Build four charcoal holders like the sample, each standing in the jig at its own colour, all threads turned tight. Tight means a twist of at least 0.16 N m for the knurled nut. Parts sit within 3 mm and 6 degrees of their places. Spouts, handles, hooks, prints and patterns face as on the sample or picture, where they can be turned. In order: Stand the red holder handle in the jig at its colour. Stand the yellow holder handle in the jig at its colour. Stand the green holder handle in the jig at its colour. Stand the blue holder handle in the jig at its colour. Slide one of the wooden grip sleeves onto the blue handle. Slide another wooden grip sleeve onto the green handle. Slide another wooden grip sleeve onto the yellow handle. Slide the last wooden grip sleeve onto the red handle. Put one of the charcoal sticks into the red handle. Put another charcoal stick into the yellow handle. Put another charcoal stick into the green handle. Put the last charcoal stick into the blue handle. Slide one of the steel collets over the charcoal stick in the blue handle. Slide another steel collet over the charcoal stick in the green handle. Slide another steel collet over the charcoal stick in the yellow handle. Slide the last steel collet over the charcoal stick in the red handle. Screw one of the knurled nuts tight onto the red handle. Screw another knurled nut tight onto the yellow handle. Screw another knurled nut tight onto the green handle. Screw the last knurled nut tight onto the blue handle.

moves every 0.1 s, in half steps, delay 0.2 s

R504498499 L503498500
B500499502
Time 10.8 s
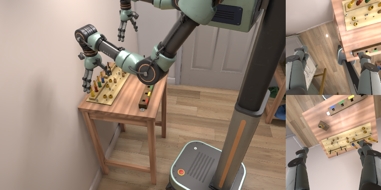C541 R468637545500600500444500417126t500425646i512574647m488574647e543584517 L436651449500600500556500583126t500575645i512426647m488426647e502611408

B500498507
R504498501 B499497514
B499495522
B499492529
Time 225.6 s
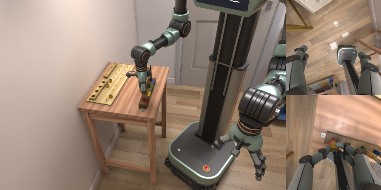C541 R487689474500600504491496599011t500486644i512514646m488513646e541624530 L564654341500600500427500568126t500575645i512426647m488426647e614613400

R499498501500582500500
R500498503499552501500
hold
hold
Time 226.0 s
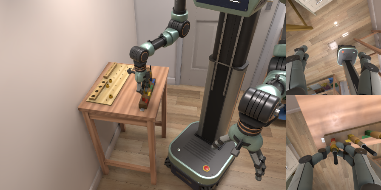C541 R487689473502600504546496589011t500486644i512514646m488513646e540624530 L563654341500600500427500568126t500575645i512426647m488426647e614613400

R501498501500500500500
Rt500521490i500481492m500483493
R501498501500496500500t500508497i500493498m500494498
R501498501500490500500t500499500i500501500m500501500
R501498501500484500500t500498500i500502500m500502500
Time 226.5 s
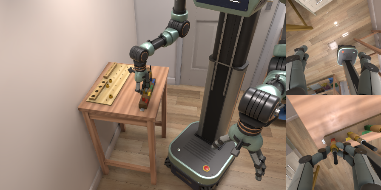C541 R487689474502600503553496585011t500486644i512514646m488513646e540624530 L564654341500600500427500568126t500575645i512426647m488426647e614613400

R501498501500474500500t500498500i500503500m500503500
R501498501500454500500t500498500i500503500m500503500
R503498503500432500500t500498499
R503498503500410500500
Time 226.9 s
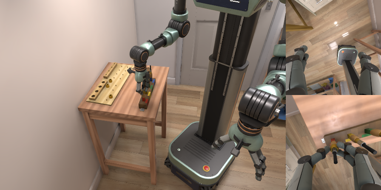C541 R487689474502600504544496590016t500483645i512516647m488516646e540624530 L564654341500600500427500568126t500575645i512426647m488426647e614613400

R503498503500392500500t500499500i500501500m500501500
R503498503499386499500t500499501i500501500m500502500
R501498504499386499500t500498501i500501500
R501498504499386501500i500501500
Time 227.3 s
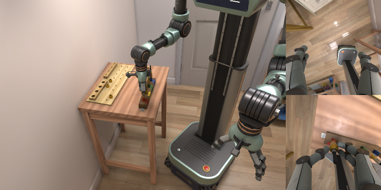C541 R487689474499600504478496598021t500481644i512519647m488518646e542624529 L564654341500600500427500568126t500575645i512426647m488426647e614613400

R501498504499386501500
R501498504500382500500
R500498506500382500500
R500500503500384500500
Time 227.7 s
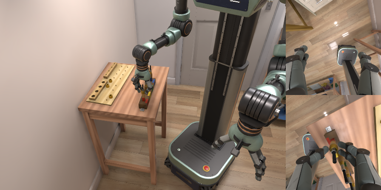C541 R487689474497600502418496557024t500479645i512520647m488520647e543624531 L564654341500600500427500568126t500575645i512426647m488426647e614613400

R500500503500386500500
R499498504500384500500
R497498503500384500500
R499498501500384500500
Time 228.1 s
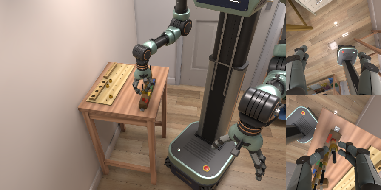C541 R487689474497600499407497464024t500479645i512520647m488520647e543623533 L564654341500600500427500568126t500575645i512426647m488426647e614613400

R500498500500386500500
R499500501500386500500
R499500501500386500500
R499498501500384500500
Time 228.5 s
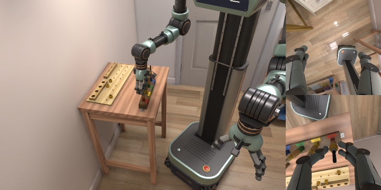C541 R487689474499600497468497405024t500479645i512520647m488520647e541623535 L564654341500600500427500568126t500575645i512426647m488426647e614613400

R500498500500384500500
R500498500499384499500
R501498499499386499500
R501498499499382501500
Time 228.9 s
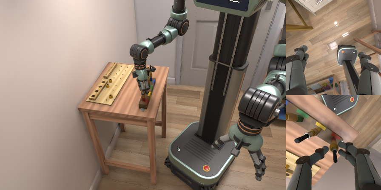C541 R486689474502600497551497414024t500479645i512520647m488520647e539623535 L564654341500600500427500568126t500575645i512426647m488426647e614613400

R503500500499384501500
R503498500500384500500
R503498500500388500500
R500498500500400500500
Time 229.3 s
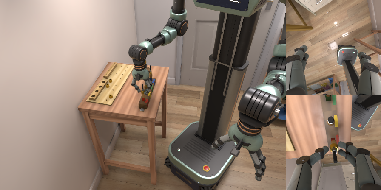C541 R486689474504600499598496483024t500479645i512520647m488520647e538624533 L563654341500600500427500568126t500575645i512426647m488426647e614613400

R501500501500420500500
R501498501500456500500
R501498501500486500500
R501498501
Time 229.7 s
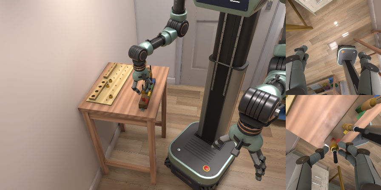C541 R486689474504600502585496553024t500479645i512520647m488520647e538624531 L564654341500600500427500568126t500575645i512426647m488426647e614613400

hold
Rt500504500i500496500m500496500
R500500503499504501500t500505500i500495500m500495500
R499500501499508501500t500505500i500495500m500495500
R499500501500510500500t500502500i500495500m500495500
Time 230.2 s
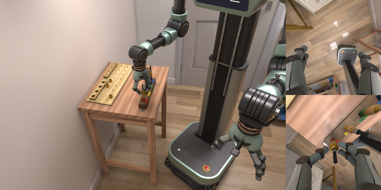C541 R487689474504600502581496558023t500480645i512519647m488519647e538624531 L564654341500600500427500568126t500575645i512426647m488426647e614613400

R500500500500510500500t500501500i500499500m500499500
R501500501500510500500t500512495i500491496m500492496
R501500501500512500500t500524488i500483492m500483492
R500500503500514500500t500531482i500476488m500477489
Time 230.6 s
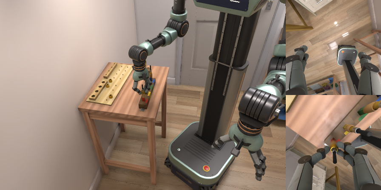C541 R486689474503600502585496553016t500482646i512516647m488515647e538624531 L564654341500600500427500568126t500575645i512426647m488426647e614613400

R500498503500522500500t500529483
R500498503500558500500t500528484
R500498503500594500500t500523488i500480491m500484493
R499498504500610500500t500521490i500482492m500486494
